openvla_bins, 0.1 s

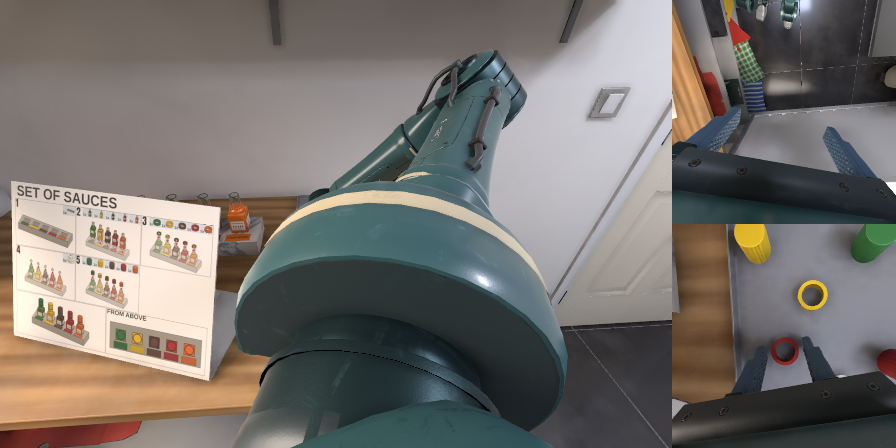R -38 87 746, -9 55 83, 97 -14 20, 47. L -463 213 -48, 0 80 59, -25 58 -78, 110. Base. Head -76 36. Camera 1397, 0 -81 -59

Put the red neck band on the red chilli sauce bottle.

128 128 128 128 128 128 108 128 128 128 128 128 128 255 128 128 128 128 128
